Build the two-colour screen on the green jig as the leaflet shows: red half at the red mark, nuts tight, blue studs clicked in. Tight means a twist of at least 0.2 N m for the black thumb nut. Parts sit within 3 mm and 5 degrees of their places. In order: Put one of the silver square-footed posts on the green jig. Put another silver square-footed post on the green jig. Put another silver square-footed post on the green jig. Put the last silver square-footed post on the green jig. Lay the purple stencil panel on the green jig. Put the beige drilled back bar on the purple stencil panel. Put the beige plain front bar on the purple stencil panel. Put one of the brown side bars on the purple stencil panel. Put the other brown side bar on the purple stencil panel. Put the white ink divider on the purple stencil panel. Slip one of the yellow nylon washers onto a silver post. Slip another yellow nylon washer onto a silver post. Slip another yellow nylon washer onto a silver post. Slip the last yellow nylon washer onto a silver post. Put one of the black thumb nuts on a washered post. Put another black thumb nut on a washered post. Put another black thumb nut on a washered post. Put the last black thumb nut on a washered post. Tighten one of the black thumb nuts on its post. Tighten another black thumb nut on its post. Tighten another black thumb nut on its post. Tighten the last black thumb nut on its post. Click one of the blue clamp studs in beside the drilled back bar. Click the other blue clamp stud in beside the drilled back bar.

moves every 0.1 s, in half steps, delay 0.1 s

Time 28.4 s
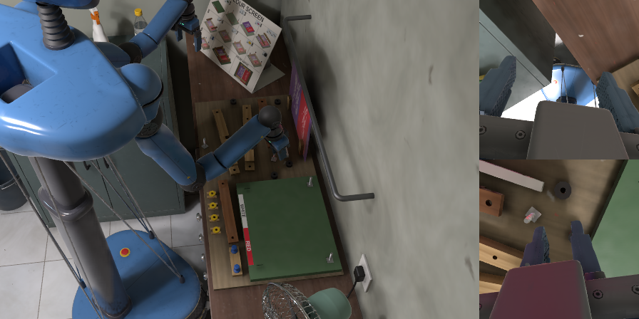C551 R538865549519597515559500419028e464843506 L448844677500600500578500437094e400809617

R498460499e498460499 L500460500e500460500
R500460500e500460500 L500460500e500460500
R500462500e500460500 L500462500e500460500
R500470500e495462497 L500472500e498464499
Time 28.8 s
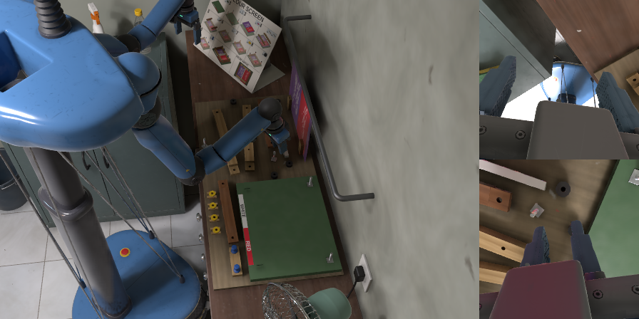C551 R538856549519597515559500419028e464834506 L448834676500600500578500437094e400800617

R500484500e495474497 L498486499e498478499
hold
L500498500
hold
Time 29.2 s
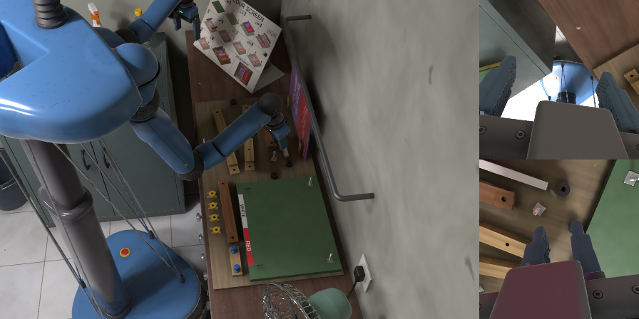C551 R538852549519597515559500419028e463828506 L448831676500600500578500437094e400795617

hold
hold
B497497498
B490489494
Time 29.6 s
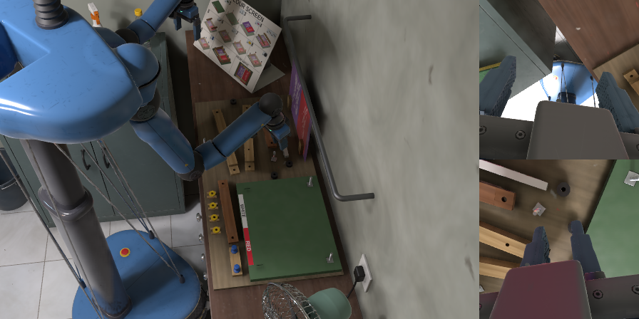C551 R538852549519597514559500419028e463828506 L448831676500600500578500437094e400795617

B483481489
B478477487
B479478487
B485484490
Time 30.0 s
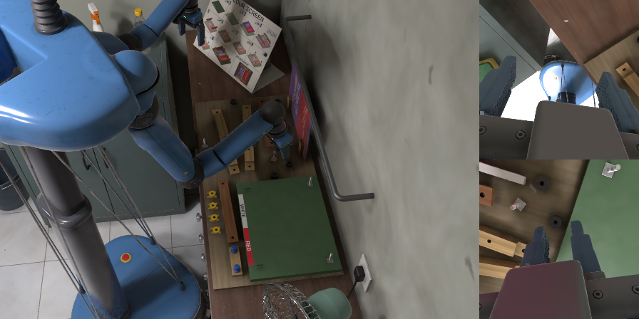C551 R540852536520597513557500418028e464828494 L454831666501600500576499435094e404795607

B493492495
L494510518 B495493497
B491486493
B485477489
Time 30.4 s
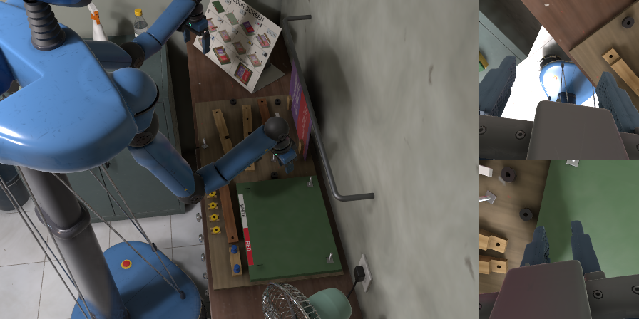C551 R542852523520597514555501417028e465828485 L459830655500600501575500434094e408795599

B482474488
B484477489
B490485493
hold
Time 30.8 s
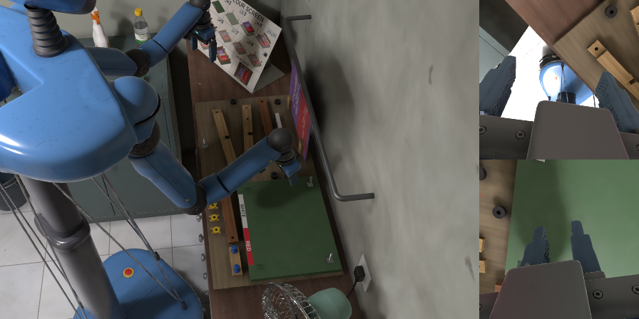C551 R546852507520597513552500415028e467828471 L467830642500600500572500431094e414795587

hold
hold
hold
hold
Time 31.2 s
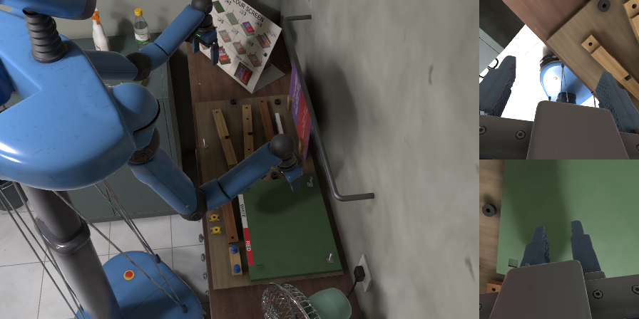C551 R546852507521597513552500415028e468828469 L467831641501600500572500431094e415795585

hold
hold
hold
hold
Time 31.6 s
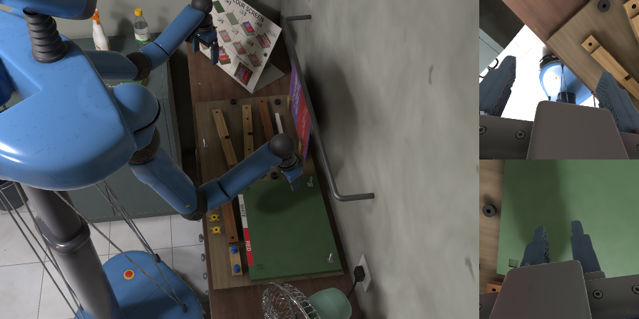C551 R546852504520597513552501415028e468828469 L468830639500600501572500431094e415795585

hold
R492508531498500503500 L498502506 B500500500
R488518551497502505500
R485526570497504508500
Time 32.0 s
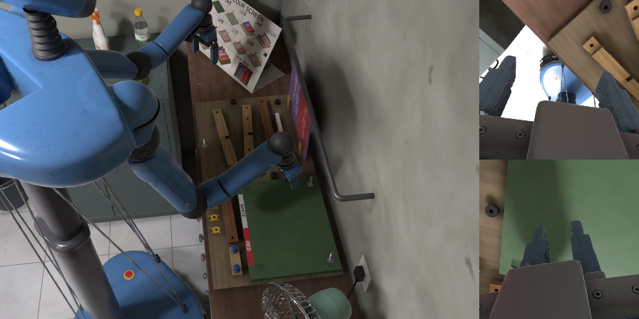C551 R545853509520597512552500415028e468828470 L467831641501600500572500431094e415795585

R478532585495504511500
R478534597493502510500
R476534603493502510500
R476534603495504511500
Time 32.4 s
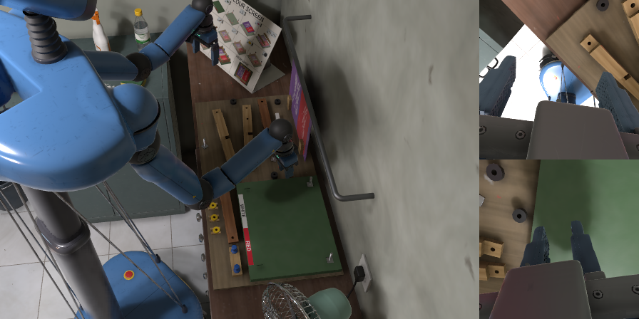C551 R542859526513599508550500413028e472825478 L468830639500600501572500431094e415795585

R477532601495504511500
R476532596495504511500
R478530590496502509500
R483524576497502508500
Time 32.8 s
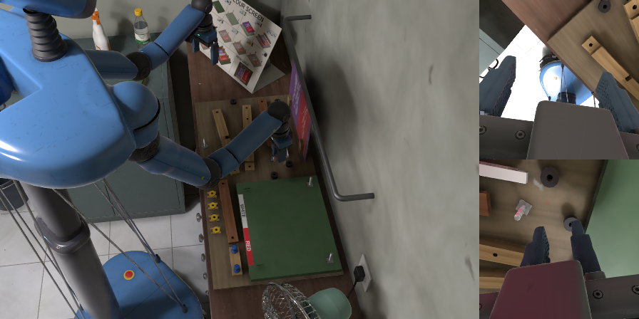C551 R537867549505600502547499412028e477818492 L468831640501600500572500431094e415795585

R488518558498502506500
R494508530
hold
R500498500
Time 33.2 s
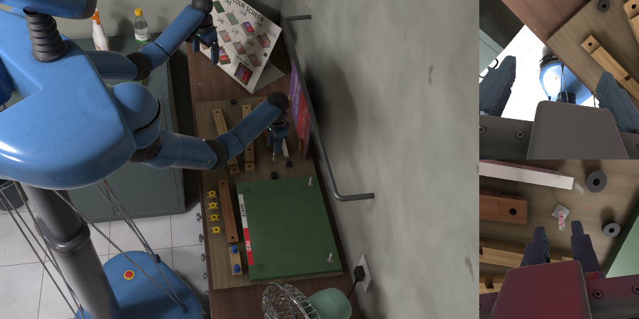C551 R534872561500600499546499411028e481811502 L468830640500600500572500431094e415795585

L500498497
R500502497
R502516494500496500500
R503530490500492503500
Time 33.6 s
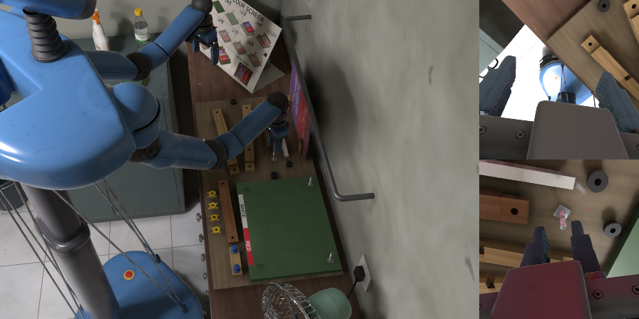C551 R534872561500600500546500411028e480811502 L468830640501600500572500431094e415795585

R501536491502494501500
R500536497
R498522499500498500500
hold
